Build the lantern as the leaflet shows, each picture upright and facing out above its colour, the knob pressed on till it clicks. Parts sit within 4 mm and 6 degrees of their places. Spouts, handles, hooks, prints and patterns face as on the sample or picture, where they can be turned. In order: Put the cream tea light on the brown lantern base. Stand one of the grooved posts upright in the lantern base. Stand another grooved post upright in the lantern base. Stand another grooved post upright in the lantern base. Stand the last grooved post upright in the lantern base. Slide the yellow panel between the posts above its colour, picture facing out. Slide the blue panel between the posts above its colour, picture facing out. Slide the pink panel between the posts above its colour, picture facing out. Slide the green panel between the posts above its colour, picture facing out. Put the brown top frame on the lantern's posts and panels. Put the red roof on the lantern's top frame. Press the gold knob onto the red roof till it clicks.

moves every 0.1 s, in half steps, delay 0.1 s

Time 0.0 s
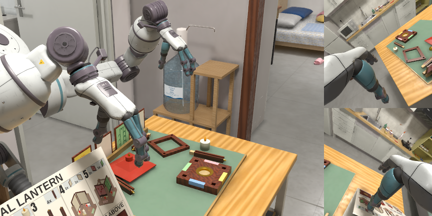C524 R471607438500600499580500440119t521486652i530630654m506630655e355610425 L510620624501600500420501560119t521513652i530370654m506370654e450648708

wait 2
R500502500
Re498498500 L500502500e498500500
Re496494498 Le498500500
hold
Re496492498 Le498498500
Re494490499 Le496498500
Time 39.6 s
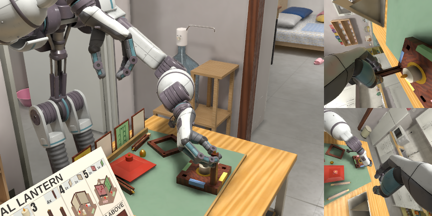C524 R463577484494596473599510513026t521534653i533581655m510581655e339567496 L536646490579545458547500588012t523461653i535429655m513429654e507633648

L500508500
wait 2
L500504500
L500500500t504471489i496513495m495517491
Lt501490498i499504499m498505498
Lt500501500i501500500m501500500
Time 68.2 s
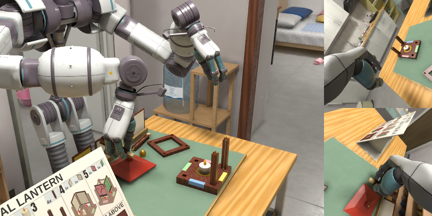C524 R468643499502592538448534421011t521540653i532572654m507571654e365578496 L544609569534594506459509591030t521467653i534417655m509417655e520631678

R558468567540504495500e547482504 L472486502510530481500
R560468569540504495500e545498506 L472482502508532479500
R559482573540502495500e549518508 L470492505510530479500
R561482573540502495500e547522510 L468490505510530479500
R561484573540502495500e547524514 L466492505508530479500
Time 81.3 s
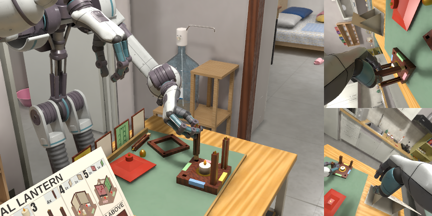C524 R463577483500600500580500440026t522535653i534581654m509582655e333560497 L525640525578545457547501588012t522458652i534426654m510426654e498657675

hold
L502502500500500502500
L502504500500502502500
L502506500
L502508500
L502508502
L500506502
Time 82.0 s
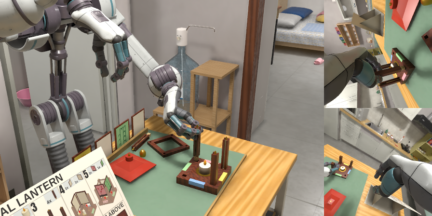C524 R463577483500600500580500440026t522535653i534581654m509582655e333560497 L526642525578546457548502588012t522458652i534426654m510426654e498657675

Lt505466486
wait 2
L500502498
L500506498
L500512500
L500518500
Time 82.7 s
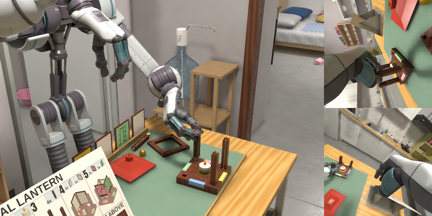C524 R463576483500600500580500440026t522535653i534581654m509582655e333560497 L526643525578546457548502588012t522458653i534426654m510426654e498657675

R502500500 L502520500
L502522500
L502520500
L502516500
hold
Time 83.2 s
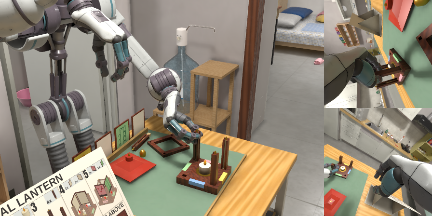C524 R463577483500600500580500440026t522535653i534581654m509582655e333560497 L526646525578546457548502588012t521458653i534426654m510426654e497658676

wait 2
L502508500
L502510500
L502512500
L502512500
L502512500
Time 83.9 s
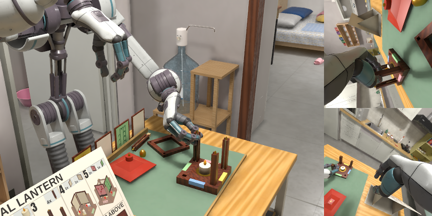C524 R463576483500600500580500440026t522535653i534581654m509582655e333560497 L526647525578545457548502588012t521458653i534426654m510426654e496659677

hold
hold
L502506500502500502500
L502500500t505474490i498513495m498513494
Lt502491497i499505498m499505498
Lt499500500i500499500m501500500
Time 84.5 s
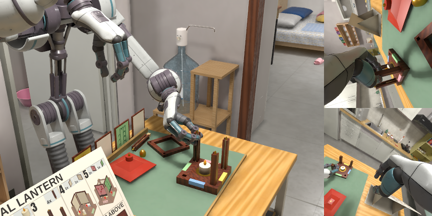C524 R463577483500600500580500440026t522535653i534581654m509582655e333561497 L526647525577546457548502588012t521458653i534426654m509426654e497658677

Lt499500500m501499500
Lt499500500i500499500
Lt500500499i500499500m500499500
Lt500502500i500497500m500497500
Lt501506500i500494500m500494500
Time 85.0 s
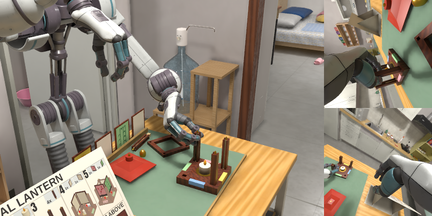C524 R463576483500600500580500440026t522535653i534581654m509582655e333560497 L526647525577546457548502588017t521461653i534424655m510423655e497658677

Lt501506500m499494500
Lt501504500i500497500m499497500
hold
hold
Le508492503
Le533472509
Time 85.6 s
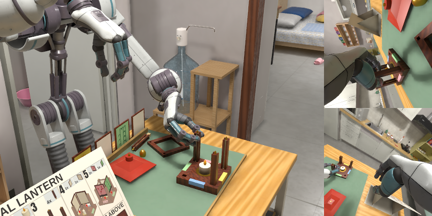C524 R463576483500600500580500440026t522535653i534581654m509582655e333560497 L526647525577546457548502588028t522466653i534418655m509418655e497658677

Le553452513
L500502500e560444515
Le557442513
Le553440511
Le551438508
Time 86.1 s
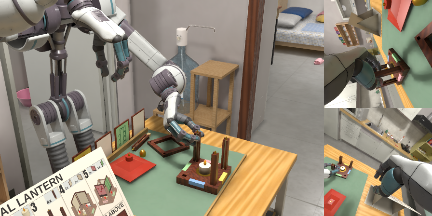C524 R463576483500600500580500440026t522535653i534581654m509582655e333560497 L526647525578546457547502588028t522466653i534418655m509418655e509647680

Le549436506
Le545438504
L502500500e540436500
Le538434499
Le536432497
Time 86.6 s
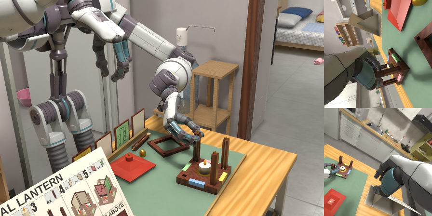C524 R463576483500600500580500440026t522535653i534581654m509582655e333560497 L526647525578546457548502588028t522466653i534418655m509418655e521630681

Le534434495
Le526446496
L500500500
hold
hold
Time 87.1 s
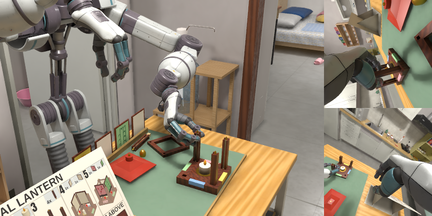C524 R463576483500600500580500440026t522535653i534581654m509582655e333560497 L526647525578546457548502588028t522466653i534418655m509418655e528616680

hold
L496494502
L492488505
L487476507
L481466510502498502500
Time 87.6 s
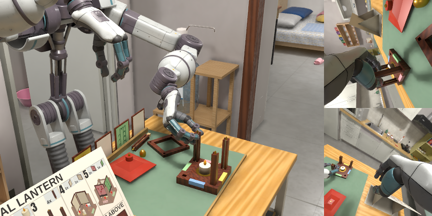C524 R463576483500600500580500440026t522535653i534581654m509582655e333560497 L525645526577546457548502588028t522466653i534418655m509418655e528616680

L473458514505498506500e512466495
L466456519509498509500t500502501i500497500m500497500
L456464524515496515500t500504501i500496500m500496500
L446476525520496520500m500496500
L442486527522494524500t500502500
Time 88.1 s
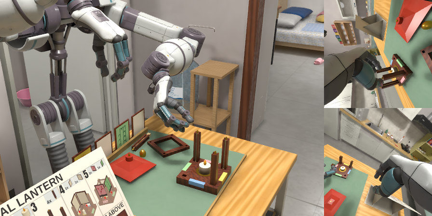C524 R463576483500600500580500440026t522535653i534581654m509582655e333560497 L515635531574556463546499589033t521469654i534415655m509415655e531608679

L438498529524494526500
L436508530525494528500
L436514530525492528500
L438518529527492528500e497488470
L438522527527494528500
